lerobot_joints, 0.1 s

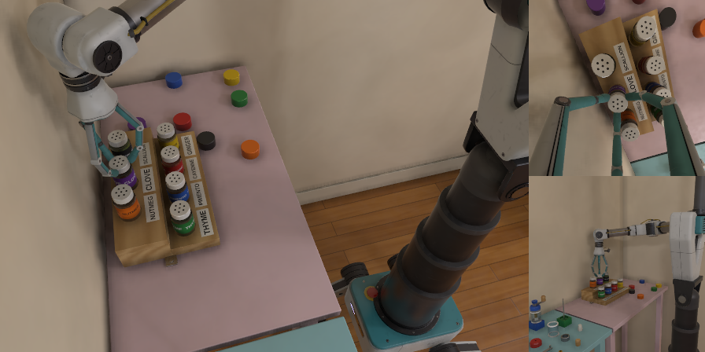R joints 85 32 -92 73 88 -84 -91, 694 -220 139, -1 2 -100, -67 74 2, 32, tips 0 -21 198, 20 12 198, -20 12 199. Torso joints 465. Base. Camera 528 386 796, -14 -60 -79, -98 22 0
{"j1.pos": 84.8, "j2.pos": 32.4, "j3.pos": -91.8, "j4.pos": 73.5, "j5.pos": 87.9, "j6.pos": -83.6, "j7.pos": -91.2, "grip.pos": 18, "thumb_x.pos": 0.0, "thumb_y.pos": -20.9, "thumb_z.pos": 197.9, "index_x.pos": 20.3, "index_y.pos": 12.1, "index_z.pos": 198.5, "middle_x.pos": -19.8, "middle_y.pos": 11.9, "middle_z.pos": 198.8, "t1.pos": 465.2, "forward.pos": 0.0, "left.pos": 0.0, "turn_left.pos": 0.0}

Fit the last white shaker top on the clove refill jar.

{"j1.pos": 84.7, "j2.pos": 32.2, "j3.pos": -91.8, "j4.pos": 73.0, "j5.pos": 87.9, "j6.pos": -83.6, "j7.pos": -91.5, "grip.pos": 12, "thumb_x.pos": 0.0, "thumb_y.pos": -21.5, "thumb_z.pos": 198.4, "index_x.pos": 20.9, "index_y.pos": 12.1, "index_z.pos": 199.0, "middle_x.pos": -20.4, "middle_y.pos": 12.0, "middle_z.pos": 199.3, "t1.pos": 465.1, "forward.pos": -0.1, "left.pos": 0.0, "turn_left.pos": 0.0}
